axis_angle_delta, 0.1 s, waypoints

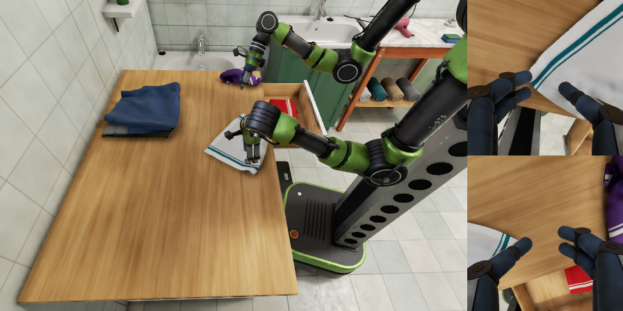R 567 -153 963, 27 -3 -96, 7 -100 5, 32, tips 0 -25 146, 12 24 146, -12 24 146. L 456 193 930, 0 0 -100, 49 -87 0, 32, tips 0 25 145, 12 -24 146, -12 -24 147. Base. Camera 380 705 1564, 15 -60 -78, -96 -28 3

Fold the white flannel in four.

right position: -0.9 2.2 -0.7; rotation: 0.31 0.46 -0.83 7.3; gripper: 3.1; thumb: 0.0 0.0 0.0; index: 0.0 0.0 0.0; middle: 0.0 0.0 0.0
left position: 3.3 -0.7 0.4; rotation: 0.00 0.01 -1.00 9.3; gripper: 3.3; thumb: 0.0 0.1 0.0; index: 0.0 -0.1 0.0; middle: 0.0 0.0 0.0
base: 0.0 0.0 0.0
